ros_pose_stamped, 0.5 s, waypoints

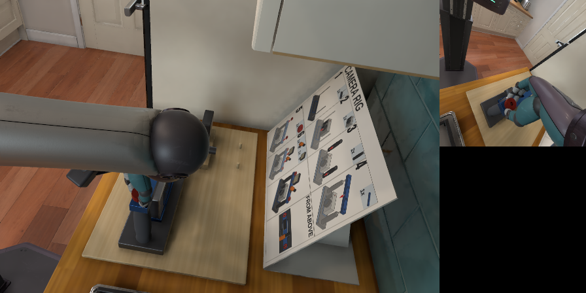R 544 69 167, 0 0 -100, -72 70 0, 21, tips 15 28 124, 24 65 125, 6 64 125, -10 42 56, -22 41 52. Camera 753 -267 643, -18 72 -68, 94 33 10
pose: {position: {x: 0.5437, y: 0.0693, z: 0.1670}, orientation: {x: 0.389, y: -0.921, z: -0.001, w: 0.001}}
gripper: {position: 0.0209}
thumb: {thumb_x: 0.0153, thumb_y: 0.0285, thumb_z: 0.1240}
index: {index_x: 0.0237, index_y: 0.0646, index_z: 0.1251}
middle: {middle_x: 0.0057, middle_y: 0.0642, middle_z: 0.1250}
ring: {ring_x: -0.0103, ring_y: 0.0418, ring_z: 0.0564}
little: {little_x: -0.0216, little_y: 0.0408, little_z: 0.0517}

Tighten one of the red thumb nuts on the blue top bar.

pose: {position: {x: 0.5434, y: 0.0693, z: 0.1671}, orientation: {x: -0.052, y: -0.999, z: 0.001, w: 0.003}}
gripper: {position: 0.0061}
thumb: {thumb_x: 0.0168, thumb_y: 0.0456, thumb_z: 0.1189}
index: {index_x: 0.0224, index_y: 0.0573, index_z: 0.1230}
middle: {middle_x: 0.0055, middle_y: 0.0554, middle_z: 0.1218}
ring: {ring_x: -0.0102, ring_y: 0.0437, ring_z: 0.0556}
little: {little_x: -0.0211, little_y: 0.0408, little_z: 0.0517}
